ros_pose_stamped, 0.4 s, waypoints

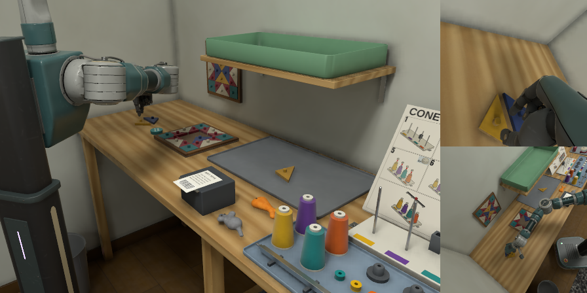R 709 105 60, -1 0 -100, 98 18 0, 12, tips 15 28 125, 15 65 125, 6 43 74, -10 41 66, -21 40 59. Base. Camera -732 -727 558, 88 28 -39, 29 -96 -3
pose: {position: {x: 0.7095, y: 0.1048, z: 0.0603}, orientation: {x: -0.642, y: -0.767, z: 0.000, w: 0.003}}
gripper: {position: 0.0115}
thumb: {thumb_x: 0.0147, thumb_y: 0.0279, thumb_z: 0.1249}
index: {index_x: 0.0154, index_y: 0.0654, index_z: 0.1254}
middle: {middle_x: 0.0062, middle_y: 0.0435, middle_z: 0.0740}
ring: {ring_x: -0.0099, ring_y: 0.0405, ring_z: 0.0658}
little: {little_x: -0.0211, little_y: 0.0395, little_z: 0.0593}
base: {forward: 0.0000, left: 0.0000, turn_left: 0.000}

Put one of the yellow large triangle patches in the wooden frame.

pose: {position: {x: 0.7145, y: 0.1141, z: 0.0574}, orientation: {x: -0.644, y: -0.765, z: -0.003, w: 0.001}}
gripper: {position: 0.0114}
thumb: {thumb_x: 0.0145, thumb_y: 0.0280, thumb_z: 0.1249}
index: {index_x: 0.0158, index_y: 0.0646, index_z: 0.1253}
middle: {middle_x: 0.0062, middle_y: 0.0439, middle_z: 0.0740}
ring: {ring_x: -0.0100, ring_y: 0.0406, ring_z: 0.0659}
little: {little_x: -0.0216, little_y: 0.0394, little_z: 0.0586}
base: {forward: -0.0002, left: 0.0001, turn_left: 0.000}
